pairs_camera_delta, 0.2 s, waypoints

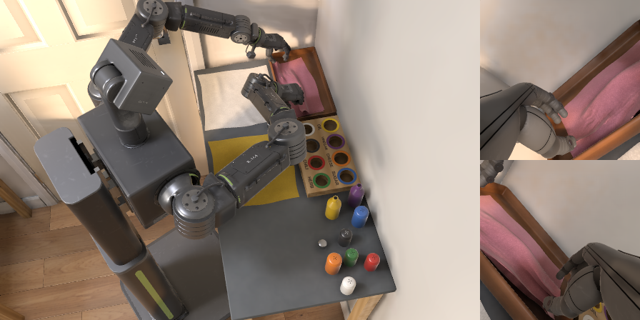R 180 -190 1586, 30 46 84, 89 -45 -7, 17, tips 13 19 105, 12 60 105, 5 36 62, -8 34 56, -18 33 50. L 137 -353 1675, 23 48 84, -95 30 9, 26, tips 13 -20 104, 19 -58 105, 5 -58 105, -8 -34 55, -18 -33 50. Base. Camera 1311, -6 -52 -85

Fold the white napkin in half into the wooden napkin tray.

R: position x=-14 y=-4 z=-15 rotation rx=+0.2 ry=+1.1 rz=+1.0 grip=+1 thumb thumb_x=+0 thumb_y=+0 thumb_z=-1 index index_x=+0 index_y=+0 index_z=+0 middle middle_x=+0 middle_y=+0 middle_z=+0 ring ring_x=+0 ring_y=+0 ring_z=-1 little little_x=+0 little_y=+0 little_z=+0 | L: position x=-5 y=-5 z=-14 rotation rx=-0.1 ry=+0.0 rz=+0.0 thumb thumb_x=+1 thumb_y=+0 thumb_z=+0 index index_x=+0 index_y=+0 index_z=+0 middle middle_x=+0 middle_y=+0 middle_z=+0 ring ring_x=+0 ring_y=+0 ring_z=+0 little little_x=+1 little_y=+0 little_z=-1 | base forward=+0 left=+0 turn_left=+0.0
